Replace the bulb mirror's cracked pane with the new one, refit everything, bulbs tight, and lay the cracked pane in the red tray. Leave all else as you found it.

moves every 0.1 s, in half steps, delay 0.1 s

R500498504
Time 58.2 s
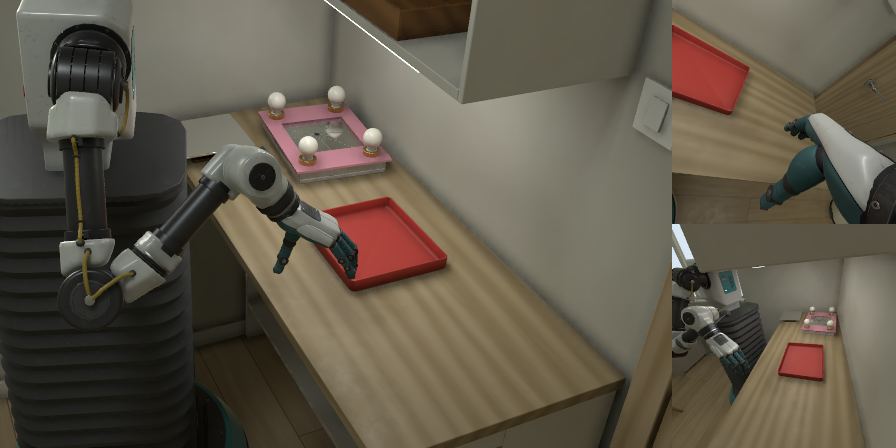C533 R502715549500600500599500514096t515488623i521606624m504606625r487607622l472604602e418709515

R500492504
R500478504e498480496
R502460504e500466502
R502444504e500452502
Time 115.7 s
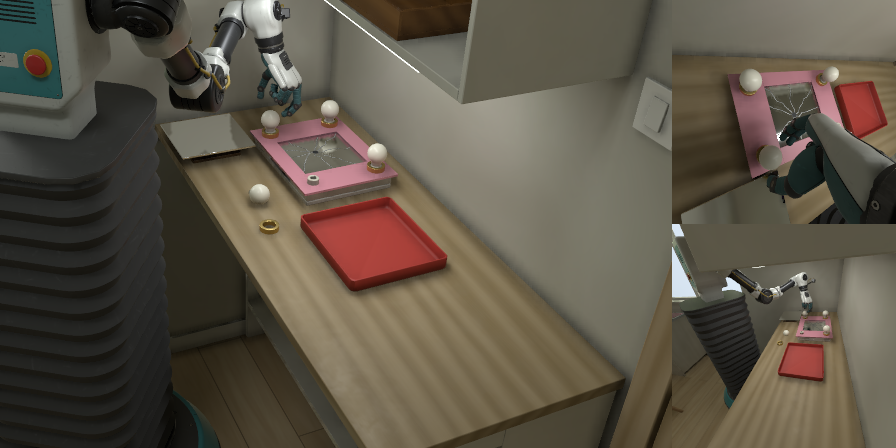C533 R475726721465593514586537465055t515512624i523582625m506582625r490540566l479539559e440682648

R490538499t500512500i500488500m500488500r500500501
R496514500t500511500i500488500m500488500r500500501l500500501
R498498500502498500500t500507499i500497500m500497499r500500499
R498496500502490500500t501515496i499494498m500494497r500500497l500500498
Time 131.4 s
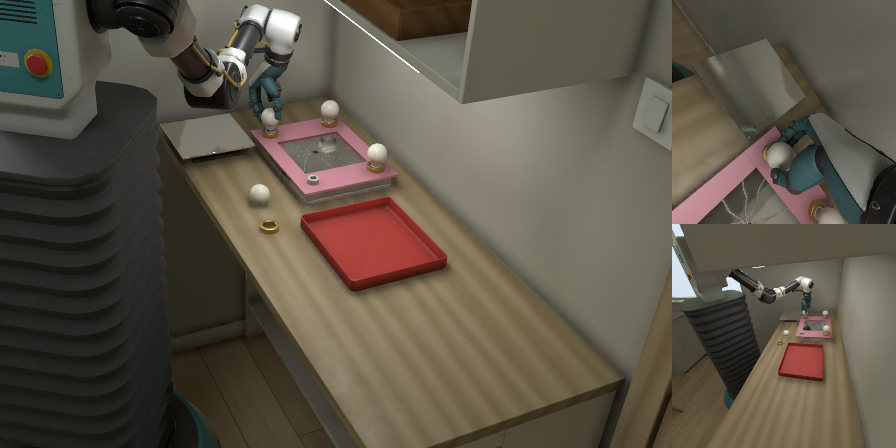C533 R473731722532593480422538550035t514523624i523573625m506573625r490542556l478542551e448678650

R497494492500368502500
R499494490500370502500
R501494492500368500500
R503494492500370500500
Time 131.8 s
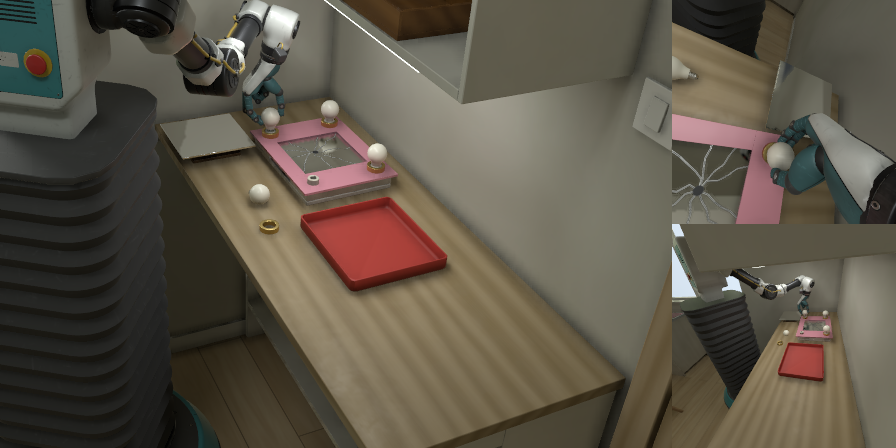C533 R473731722536593511411537473035t514523624i523573625m506573625r490542556l478542551e446674655

R503494494500372500500t502522494i499487497r500501499
R502494496500406500500t500511498i499494499m500494499r500501500
Rt500499500i500501500m500501500r500499500
R500496498500488500500t500498500i500502500m500502500r500499500
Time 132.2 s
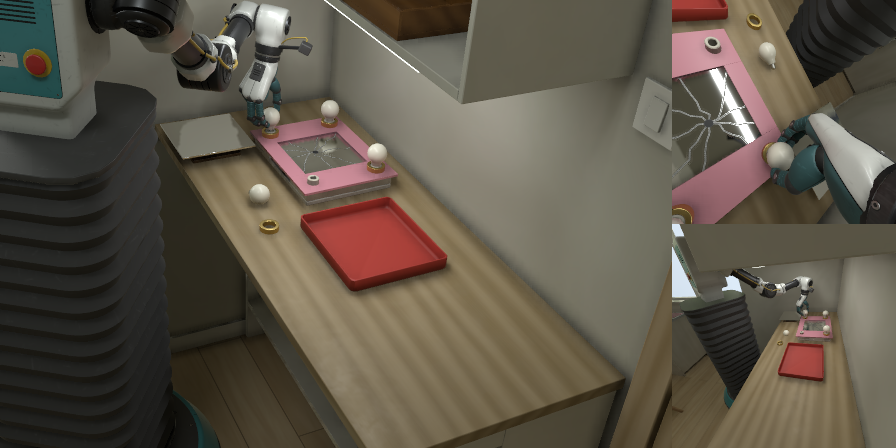C533 R473731722519593532452538421036t515522624i523574625m506573625r490543556l478542551e443674656

R498496498t500496500i500504500m500504500
R498496498t500490500i500508500m500508500r500499502l500499502
Rm500508500r500499506l500499503
Rt500494500i500503500m500504500l501498506
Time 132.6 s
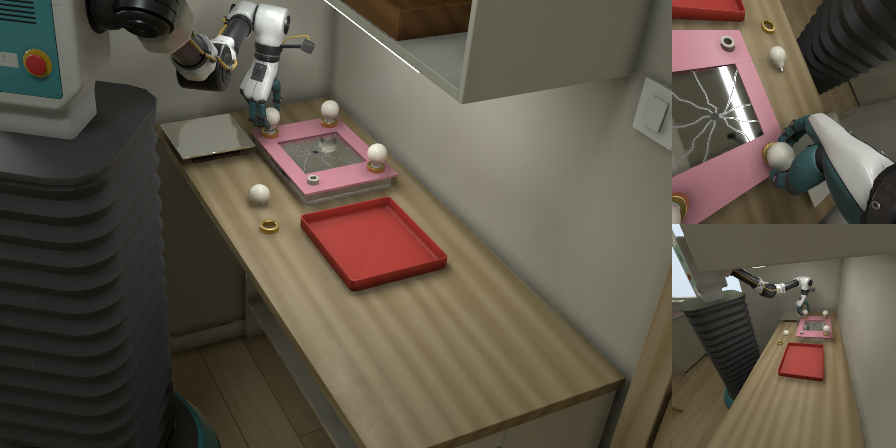C533 R474731722519593533454538420049t515516624i523580626m506580625r490541557l478541552e443673656

R496496500500510500500l500500504
R496498500500550500500r500500502l500500502
R494498501500594498500r500500502l500500502
R496496504500622498500r500500502
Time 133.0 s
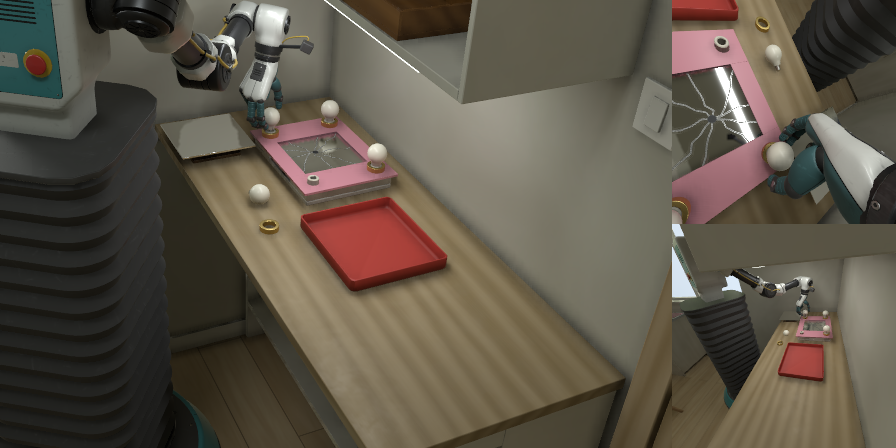C533 R474731722525593528439537430055t514512624i523582626m506582625r490540562l478540556e445673656

R493496505500628500500r500500502
R496496504500630500500r500500502l500500502
R498496504500630500500r500500502
R498496504502630500500
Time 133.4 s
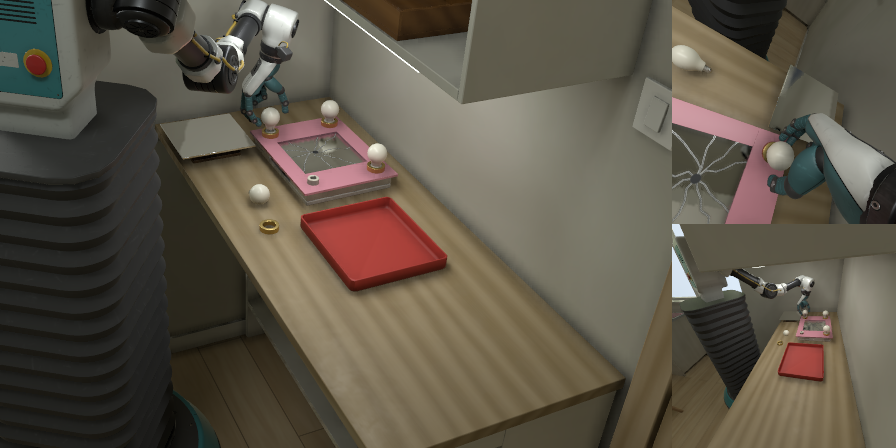C533 R474731722538593500407538500055t515512624i523582626m506582625r490540565l478540558e448675653

R500496504502630498500l501499501
R502498502500630498500
R504498502500630500500
R504496500502630500500
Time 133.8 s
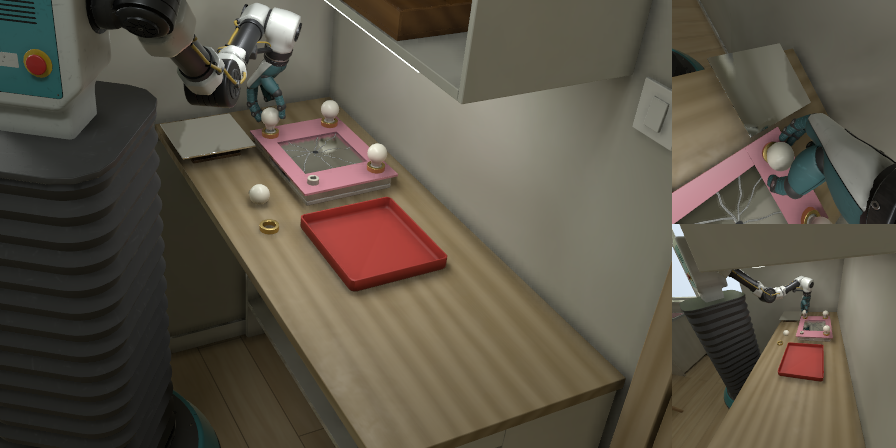C533 R474731722525592471440538570055t515512624i523582626m506582625r490540566l479539560e448681648

R502496500502632500500
R502496498500630498500
R502498498500630498500
R502496496500630498500
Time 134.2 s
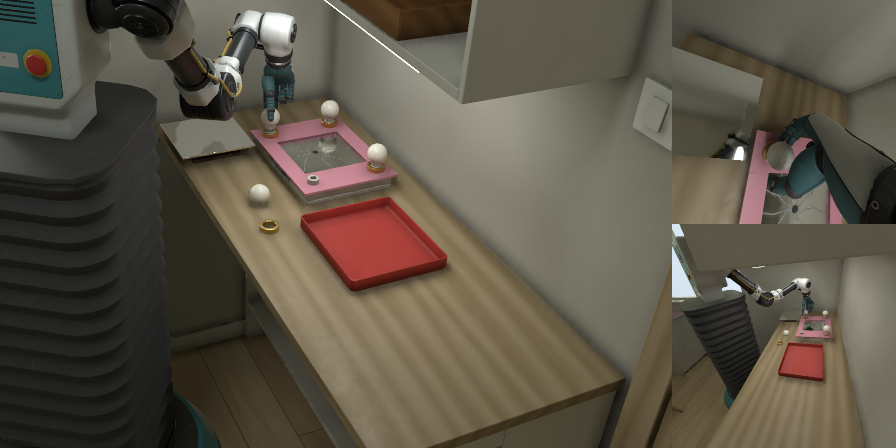C533 R474731721494593463515538591055t515512624i523582626m506582625r490540566l479539560e445685644

R502498496500630500500
R503496494500630500500
R501496494500630500500
R499496494500632498500
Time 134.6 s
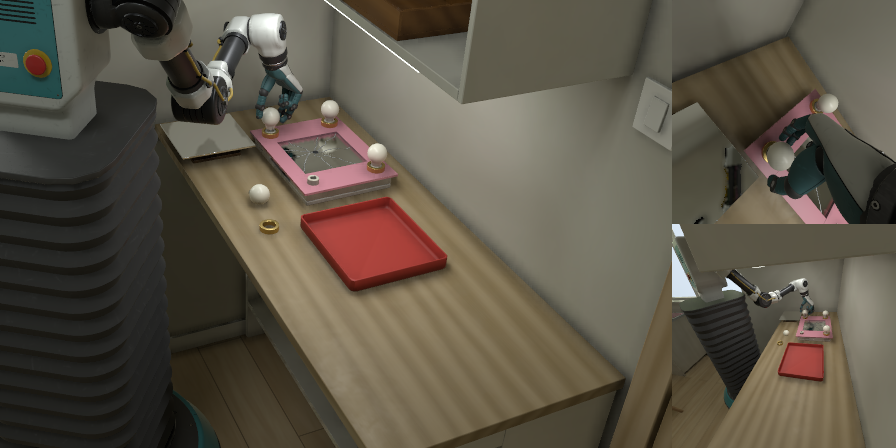C533 R473731721468593480579538548055t515512624i523582626m506582625r490540566l479539560e441685644

R499496494500632498500
R497498494500630498500
R497496494500628500500
R497496492500628500500
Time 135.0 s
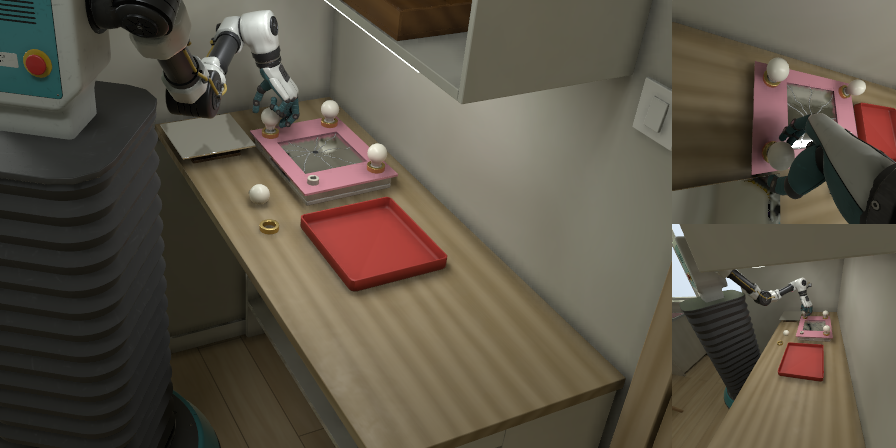C533 R473731722465593512588537470055t515512624i523582626m506582625r490540566l479539560e439682648

R495496493500626498500
R493496493500624498500
R492496495500620500500t500504500i500497500m500496500
R496496498500586500500t500512500i500488500m500488500
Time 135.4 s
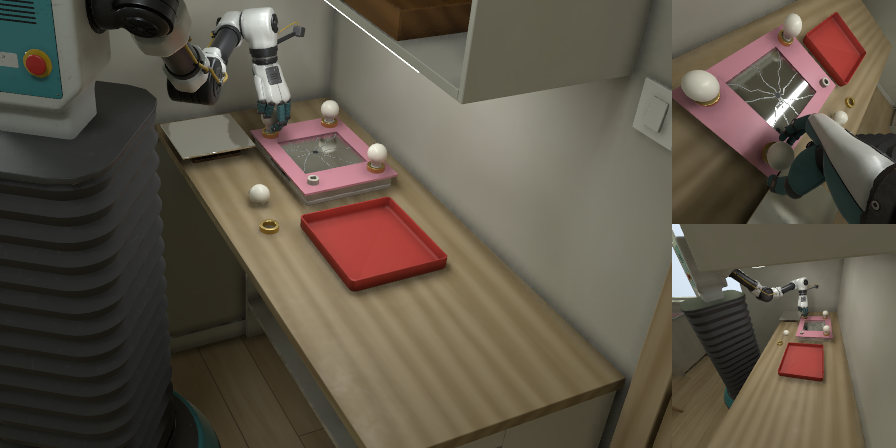C533 R473731722486593534537537415055t515512624i523582626m506582625r490540566l479539560e440677653

R498496498t500512500m500488500
Rt500504500i500496500m500496500
R498494500502496500500t501504499i500499499m500499498r500500499l500500499
R500496500502462500500t502514497i499494498m500495497r500500497l500500497
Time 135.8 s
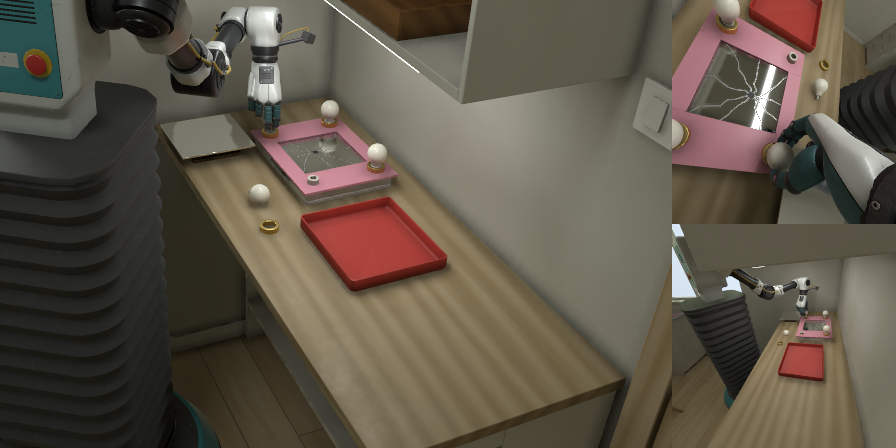C533 R474731721495593537512537408039t514520624i524574626m506574626r490540566l479539560e440676654

R502496500500418500500t502522494i499489497m500490496l501500497
R504494500500388500500t501519495m500489497r500500497
R504494502500380500500t501522494i499486497m500487496r500500497l501501497
R502494502500380500500
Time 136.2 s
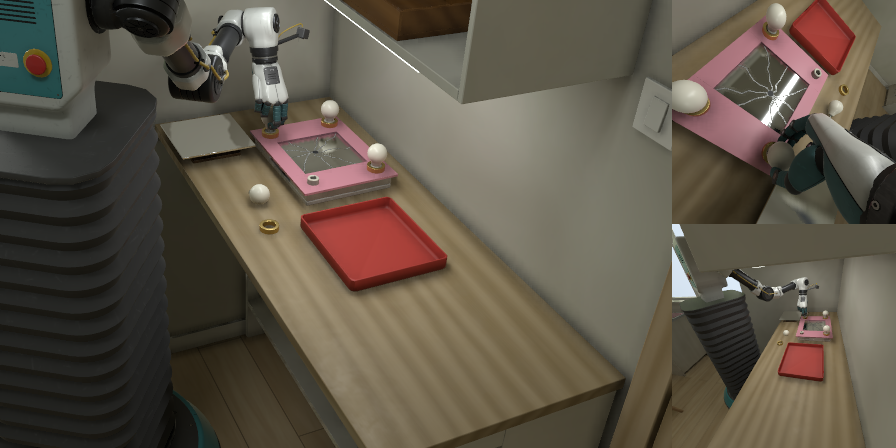C533 R473731722476593530557538427035t515523623i524574625m506574625r490540563l479539557e439680651

R502494504500378498500r500500497
R499494506500376498500m500487497r500500497l500500498
R497494506500380498500
R497494506500378500500r500501497l500500498
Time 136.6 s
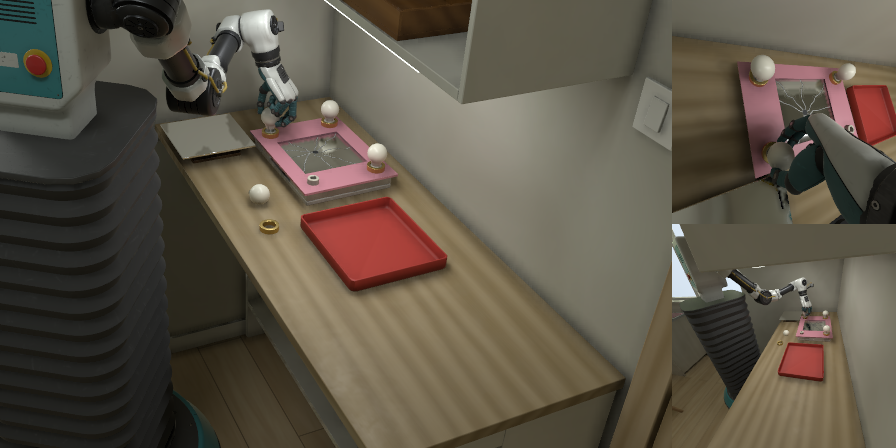C533 R474731722463593503592538490035t515523624i524573625m506573625r491540559l479540554e439684646

R496494504500378500500
R494494503500378500500
R494494503500380500500t502523494r499501499l500501499
R492494501500380500500
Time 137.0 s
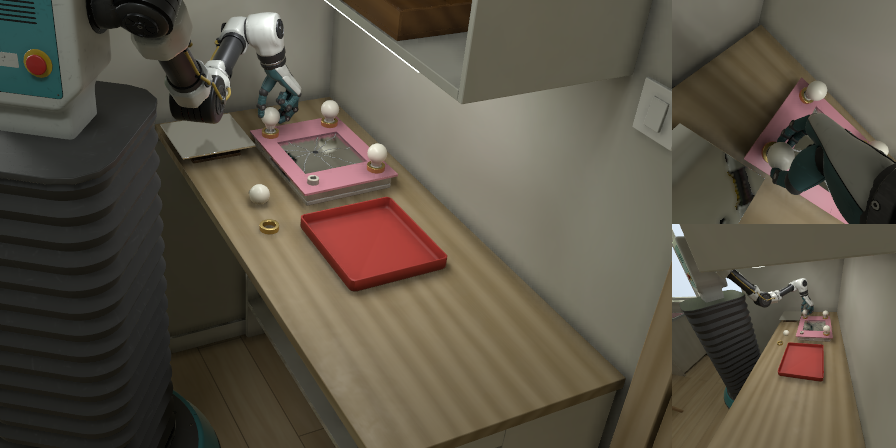C533 R474731722472593475570538560035t515523624i524573625m506573625r491541557l479540552e442685644

R492494501502378500500
R490494499502378500500r500501499l500501499
R490496497500380502500
R490496497500378500500
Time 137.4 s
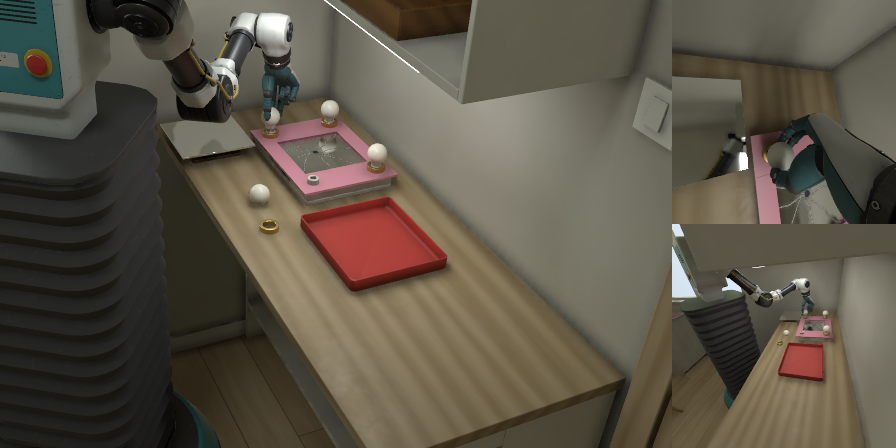C533 R474731722498593462505538592035t515523624i524573625m506573625r490542556l478541551e446684645

R492496495500378502500
R493496493500380500500
R495496493500382502500
R494492495500414500500
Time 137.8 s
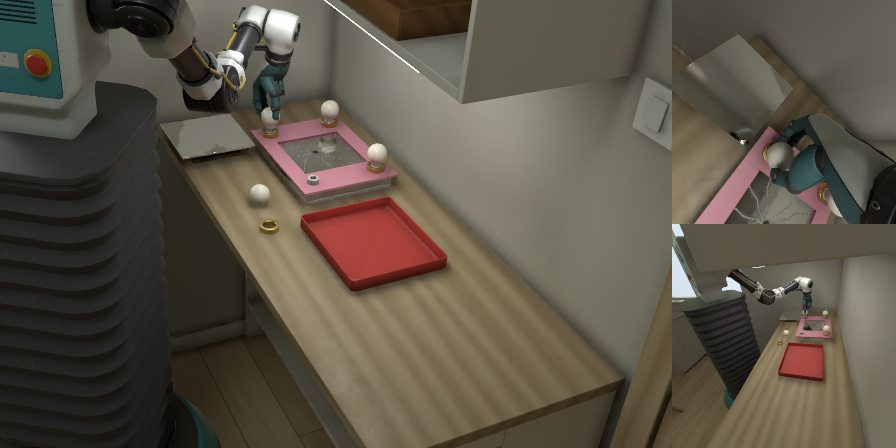C533 R473731722526592472437538568035t515523624i524573625m506572625r490542556l478542551e448679649

R498488498500458500500
R498488498500490500500
hold
hold
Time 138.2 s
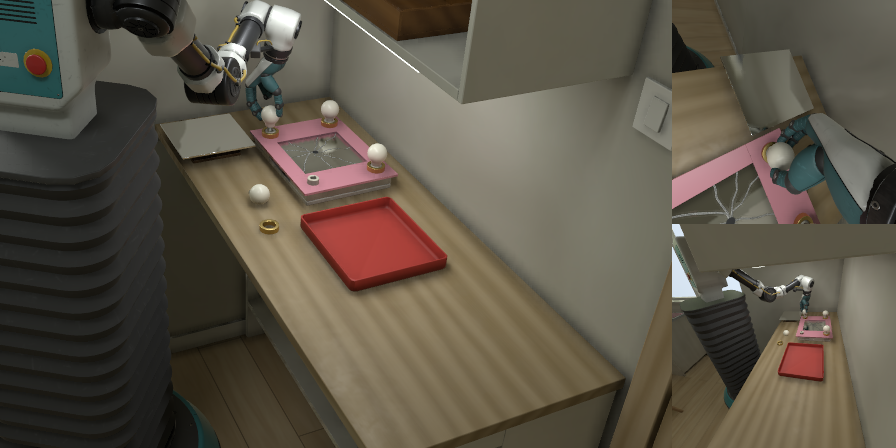C533 R473730722532593481420538547035t515523624i524573625m506572625r490542556l478542551e448678650

R498496498
hold
R498492498
R498484498
R496476496500506502500
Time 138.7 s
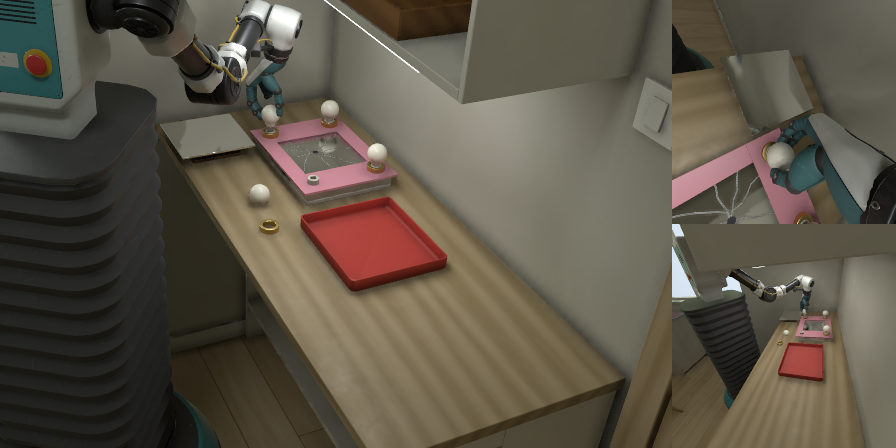C533 R474729722532593480421538548035t515523624i524573625m506572625r490542556l478542551e448678650

R491470489495520506500
R486476477489540511500
R479494464482562516500
R476510452480578524500
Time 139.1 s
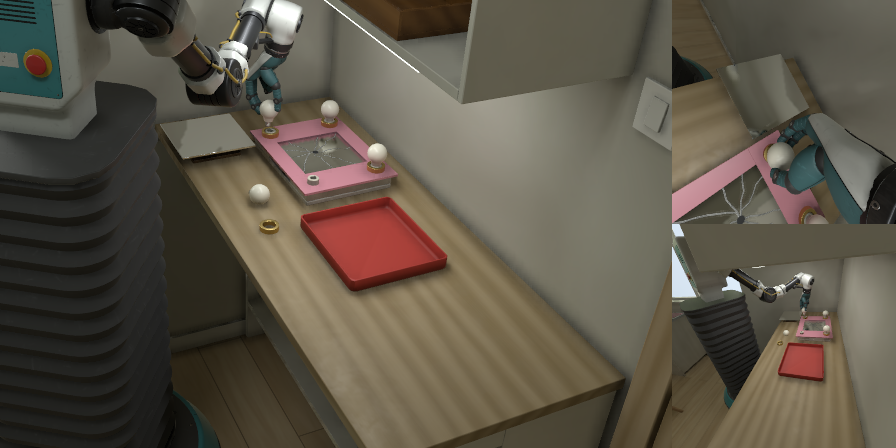C533 R472725719524593471428537559035t515523624i524573625m506572625r490542556l478542551e450680648

R473520445483586529500
R475520444487588531500
R475520444491588533500
R475520442495588534500
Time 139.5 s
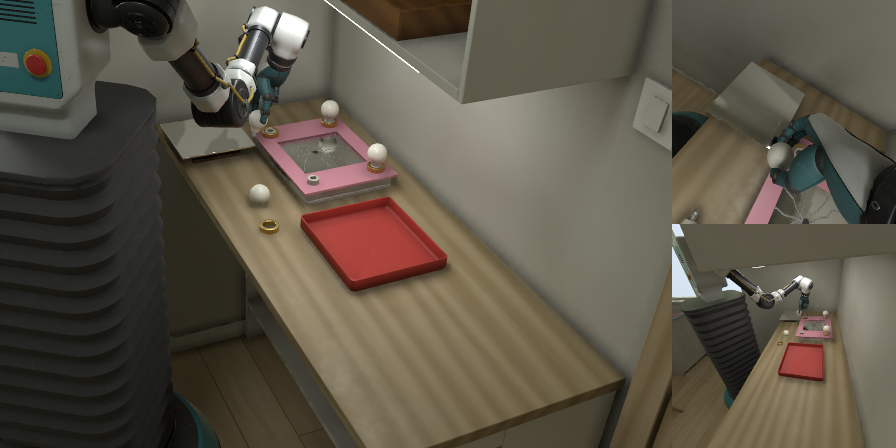C533 R466729708485590459463534587035t515523624i524573625m506572625r490542556l478542551e456689632

R473520439499588534500
R472522435503588534500
R470522435509590535500
R470522437511586533500
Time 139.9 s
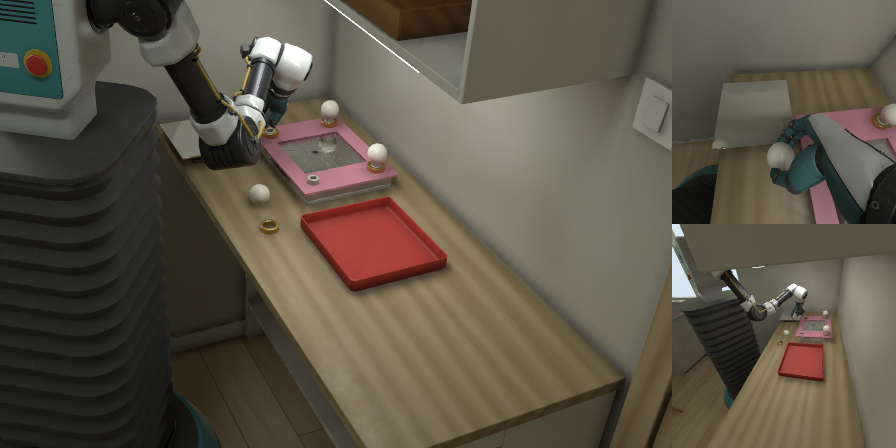C533 R460733697446582479511531595035t515523624i524573625m506572625r490542556l478542551e461695603

R469526441513578529500
R474532449514564523500
R483542468511542513500
R492546481505522507500t501515497i499493499m500493498
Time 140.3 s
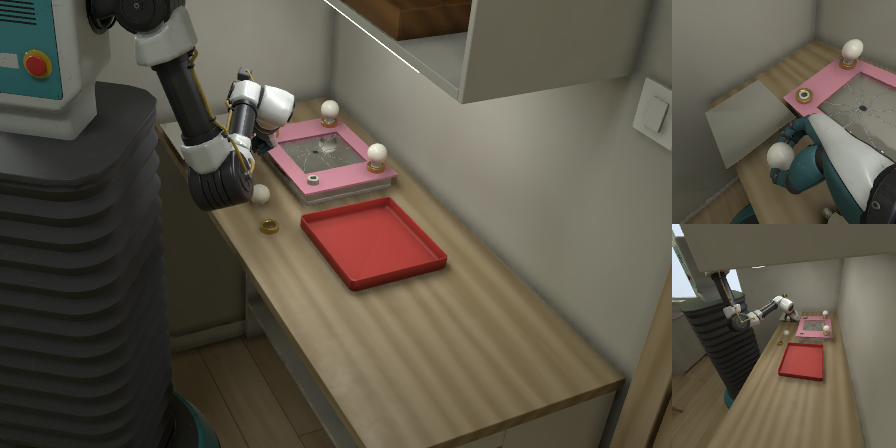C533 R454738688431570517549528583035t515523624i524573625m506572625r490542556l478542551e456696579

R501540490502508502500t500502500i500499500m500499500
R507532491t500499500i500502500m500502500
R509524493t500499500m500501500
R507516493m500501500
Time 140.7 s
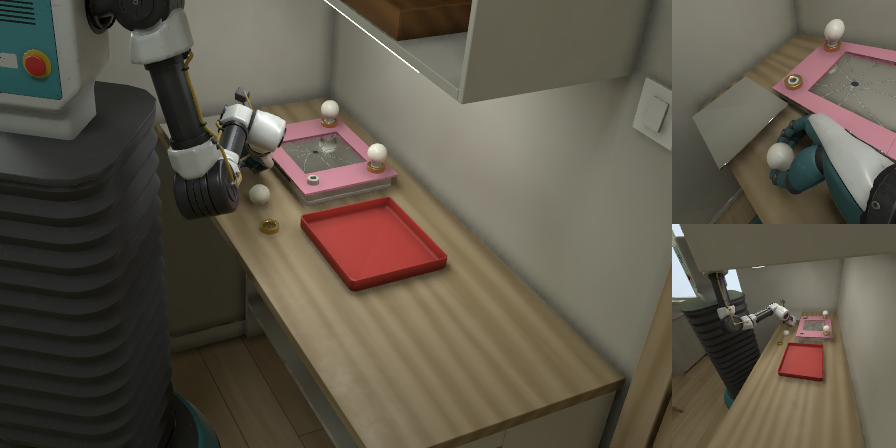C533 R455746685431569522553528580038t515521624i525574625m506574626r490542556l478542551e454696577

Rt500498500i500503500m500502500
R500498500t500489500i500509500m500510500r500499502l500499501
Rt500486500i500511501m500512500r500497503l500498505
R500496502t500490500i499507501m500509500r500498506l500499504
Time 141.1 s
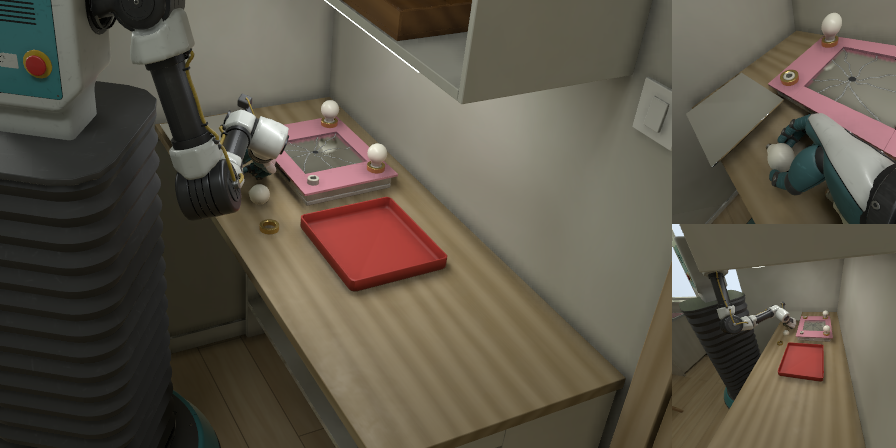C533 R455748685431569522553528580050t515515624i525580625m506580626r490542557l478541551e455696577

Ri499503500r500499504l501498504
Rm501501500r500500503l501499504
R498498502r500500502l501499504
Rr500500502
